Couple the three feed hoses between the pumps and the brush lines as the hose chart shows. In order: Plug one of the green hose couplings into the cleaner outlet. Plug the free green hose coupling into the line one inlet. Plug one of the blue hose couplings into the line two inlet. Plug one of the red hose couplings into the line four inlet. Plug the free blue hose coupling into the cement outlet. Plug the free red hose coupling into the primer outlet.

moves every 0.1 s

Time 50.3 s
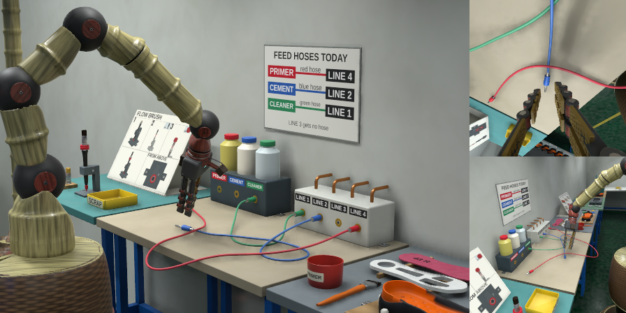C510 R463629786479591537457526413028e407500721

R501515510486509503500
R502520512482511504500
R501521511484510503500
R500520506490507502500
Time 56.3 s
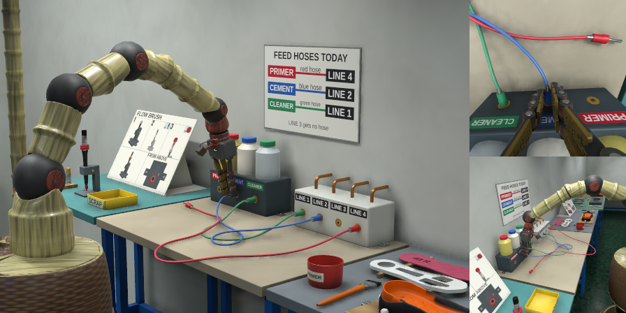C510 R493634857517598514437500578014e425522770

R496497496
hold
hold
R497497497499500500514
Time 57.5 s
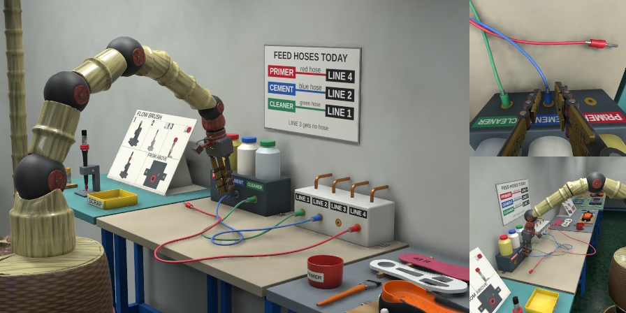C510 R491632855517598514437500578028e423519767

R475470488502487494500
R471474492504479490500
R473484497504473487500
R475493502504470487500
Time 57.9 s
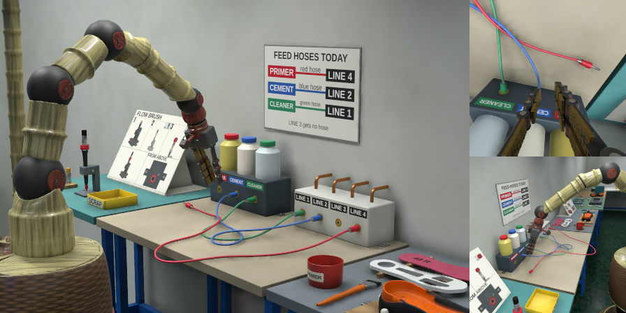C510 R479622852526593527416508554028e412508757

R477498504503468488500
R476500504503467490500
R475501503502467491500
R475502503502466492500
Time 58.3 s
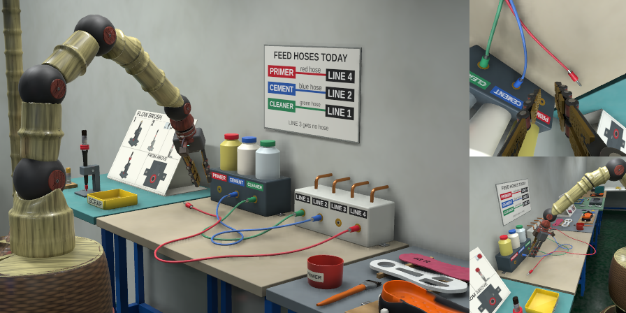C510 R469623854523588542403520510028e407504751

R475505504500466494500
R477507504499467496500
R477509504498468497500
R481507504499472498500
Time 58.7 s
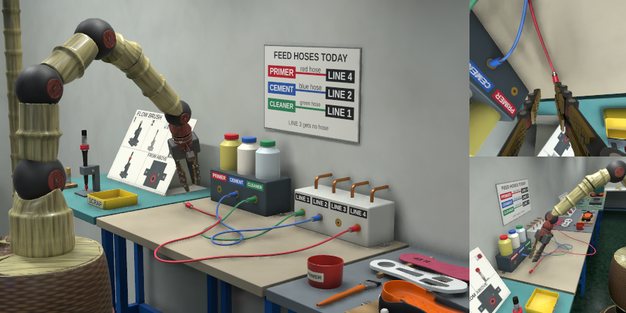C510 R460627856507588548410526465028e407507749

R485505503499479499500
R490503501499487500500
R495500499499494501500
hold
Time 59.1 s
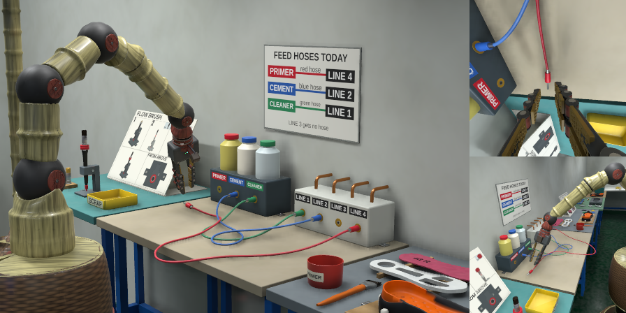C510 R457628856499588547417525451028e408509751

hold
hold
R502506502495501503500
R505514505489501506500
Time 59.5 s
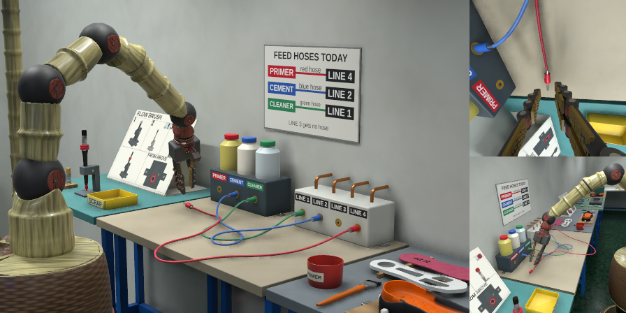C510 R457630857497590543416521450028e409510752

R508523508484502509500
R509525508483502509500
R506522504487502507500
R502518500493501503500
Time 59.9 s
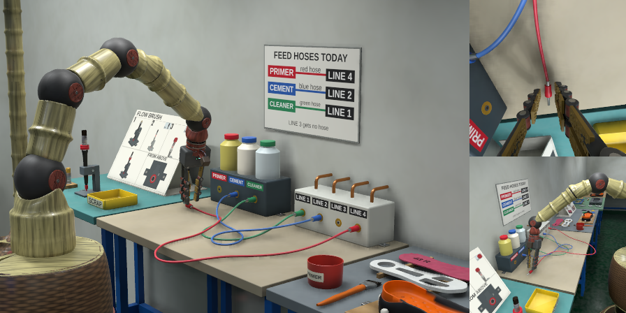C510 R461640860487596523413500450028e418519767

R499514498
R499511498500500500472
R499507499
hold
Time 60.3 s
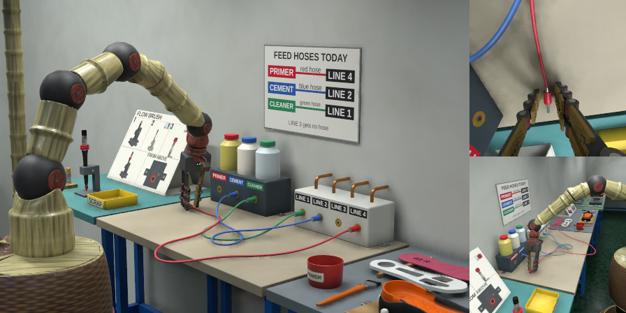C510 R460644860487597522414500450028e420522769

hold
hold
hold
hold
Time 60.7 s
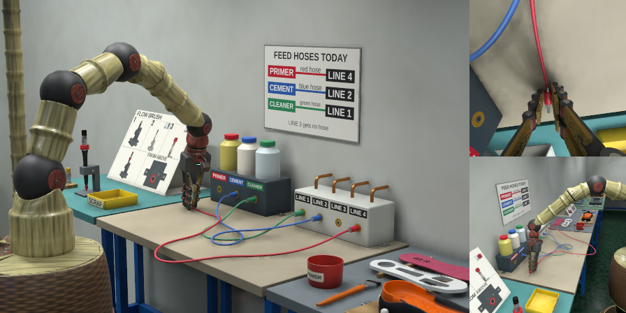C510 R460645860487597522413499450015e420523770

hold
hold
hold
hold
hold
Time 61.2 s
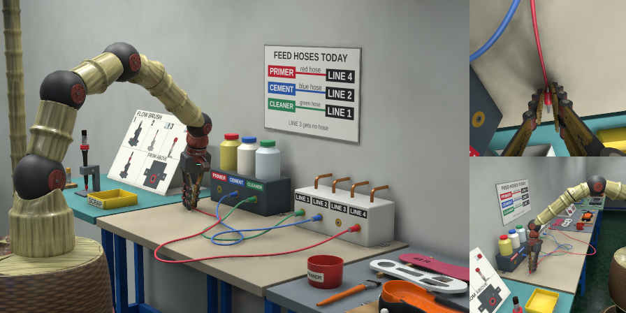C510 R460645860487597522413499450014e420523769

R500486499
R500472499501502499500
R499461499505510498500
R497463498508519496500
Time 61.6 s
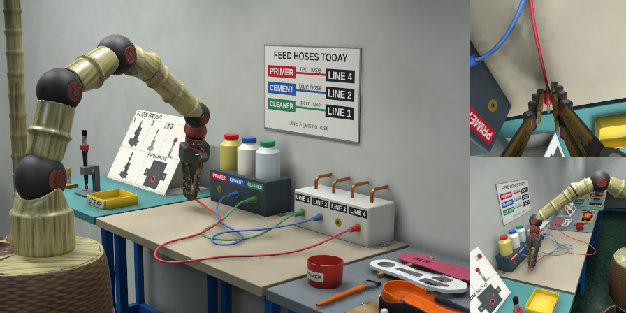C510 R461634860491596527409503459014e417517765

R499471499511528495500
R500481500511533495500
R501489501508535497500
R501491503505535499500
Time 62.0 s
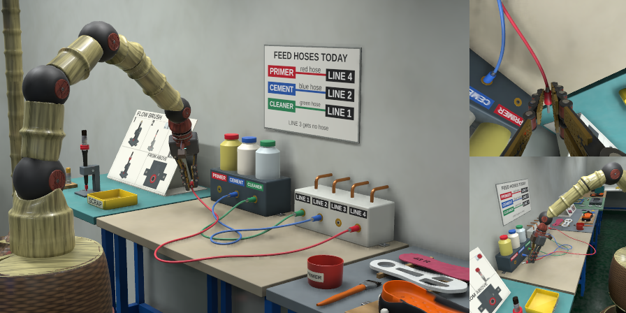C510 R461628860513591539401512505014e408508757

R502493504502535502500
R504494504500534505500
R505497504498534508500
R506499505496535510500
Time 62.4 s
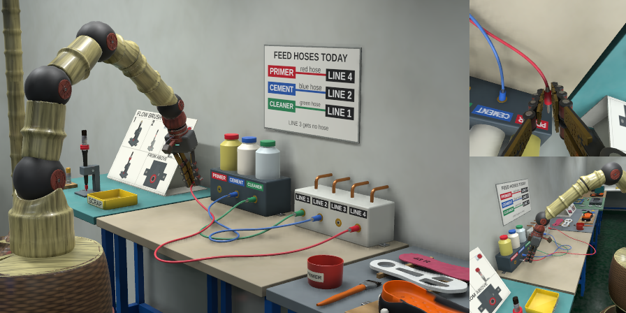C510 R463626863522593528415505552014e406508760

R507503507494532511500
R510508509494526511500
R512514509496517508500
R512517509
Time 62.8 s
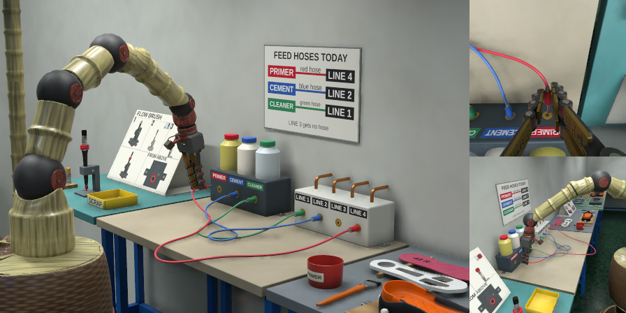C510 R467631867516598514436500576014e412517771

R508513506500502500500
hold
hold
R499497498501500500500
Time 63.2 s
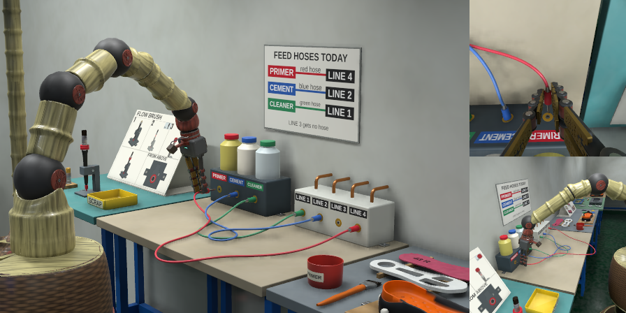C510 R469634868517598514436500577014e413520774

hold
hold
R502498500
R505498502500501500500
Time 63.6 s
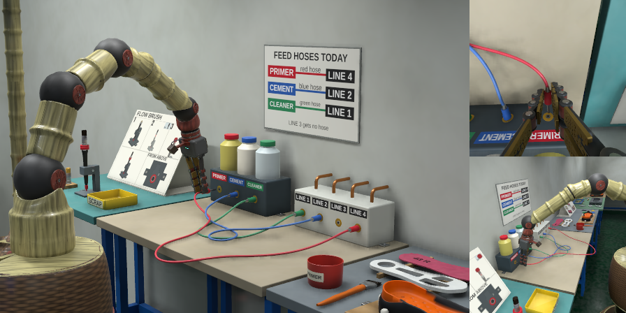C510 R470634868517598514436500577014e414520774

R507498503
R508499504
R509497506
R509497506
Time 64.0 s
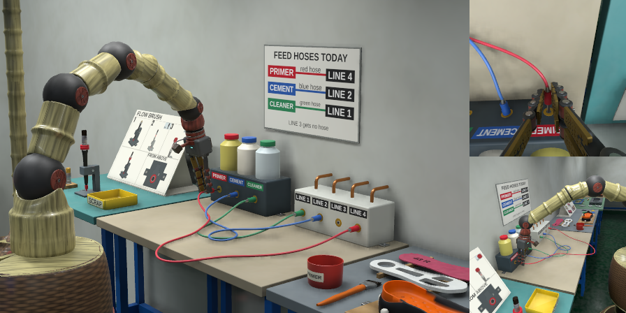C510 R473634871517598514437500577014e416522776

R509498507
R510498507501501499500
R512498509
R512498509
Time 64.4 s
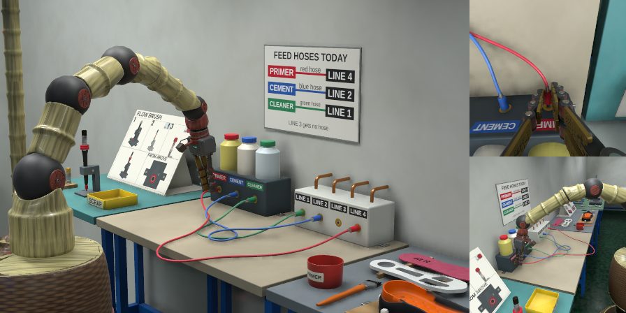C510 R476634873516598513437500578014e418525779

R512498509
hold
R501498500
R498498497
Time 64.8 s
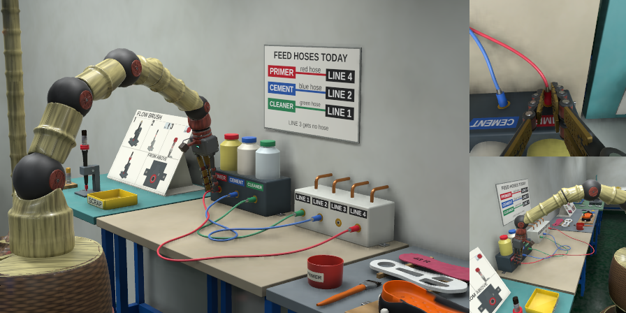C510 R478634875516598514437500578014e419527780

R496498496
Re499509500
Re500512502
hold
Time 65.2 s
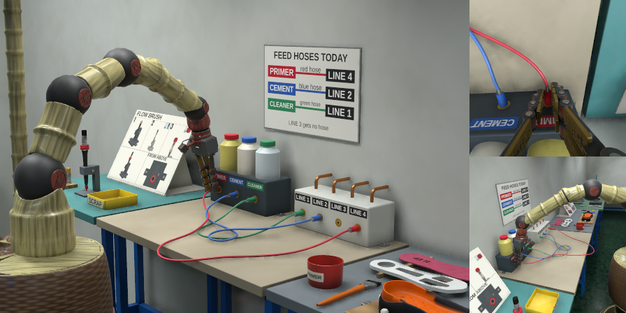C510 R478634875517597515437499578014e418527778

hold
R497497496499500500514
hold
hold
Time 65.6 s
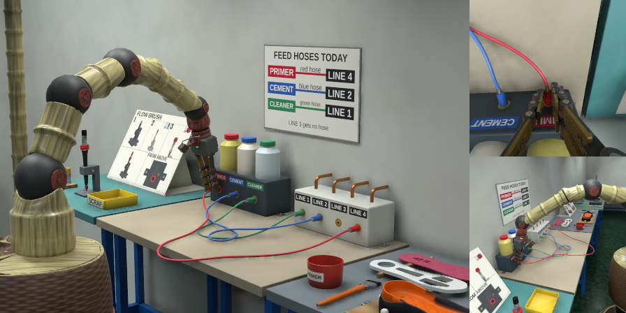C510 R478634875517597514437500578015e418527778

hold
hold
hold
hold
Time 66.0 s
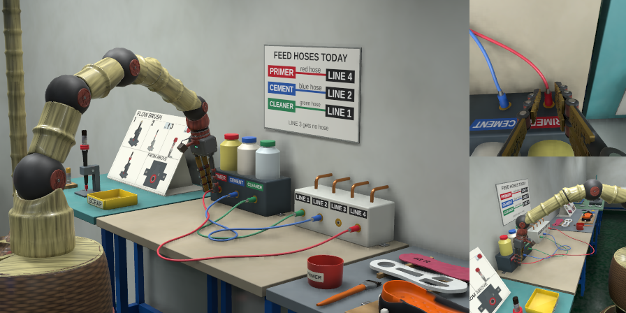C510 R477634874517598514437500578028e418527778

R496493497
R490483492501500500540
R482470485503500499540
R475461478505500499540
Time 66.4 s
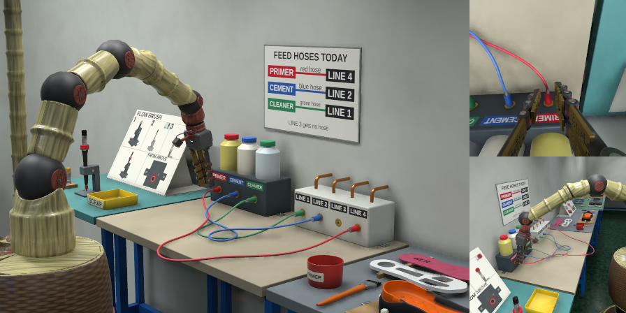C510 R472627870518597516437498578028e415521774

R470458474509501498540
R467460472513501497540
R466463471515501497540
R467463472516501497540
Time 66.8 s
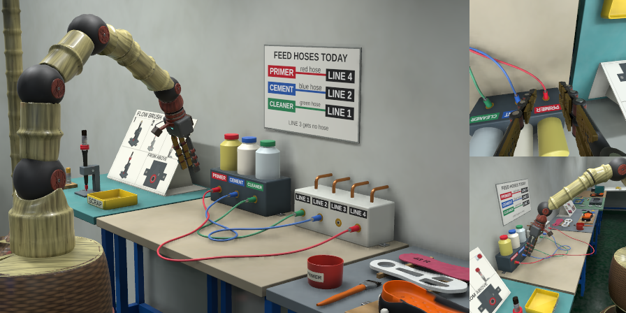C510 R461612860522592532438488578045e402504753

R472468476514501497535
R479476481510501498500
R487486489506501500500
R495494495
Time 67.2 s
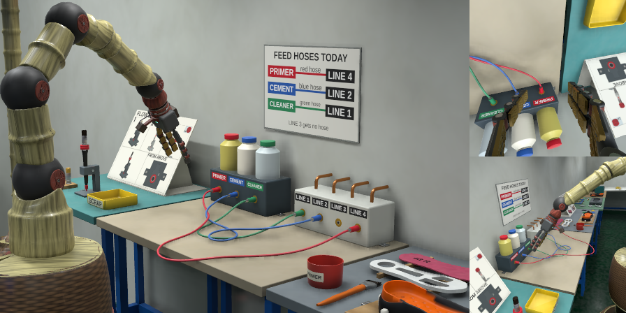C510 R452602852526585547439477576080e393497736

hold
R500498499
hold
hold
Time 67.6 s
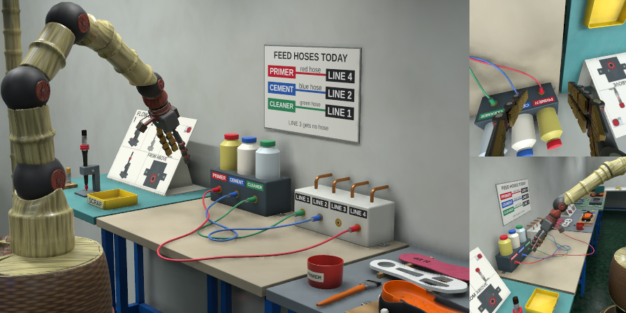C510 R452602852525585546439477576080e393496735

hold
R499498499
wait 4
R499497498
hold
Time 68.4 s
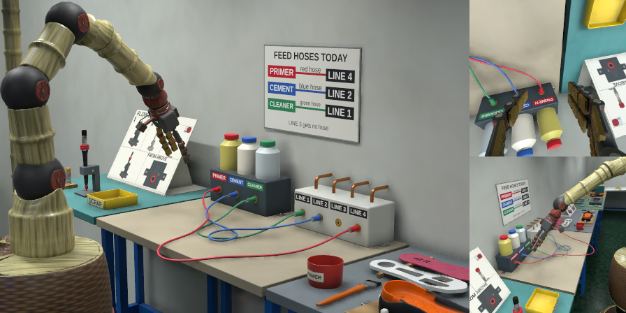C510 R452602852525585546439477576080e392496735

hold
hold
hold
hold
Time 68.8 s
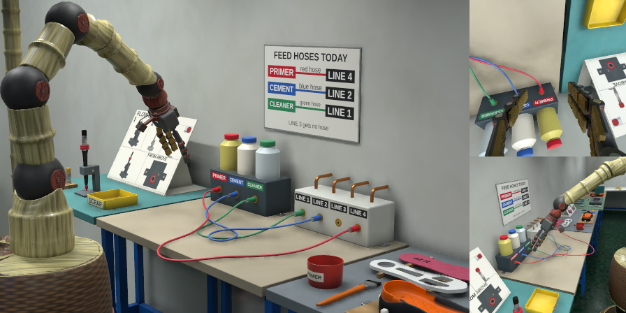C510 R452602852525585546439477576080e392496735

hold
hold
hold
hold
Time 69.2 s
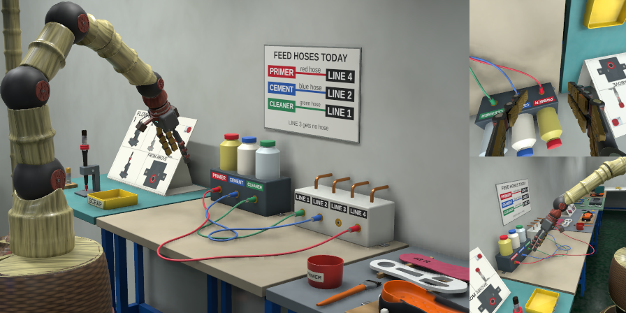C510 R452602852525585546439477576080e392496735

done
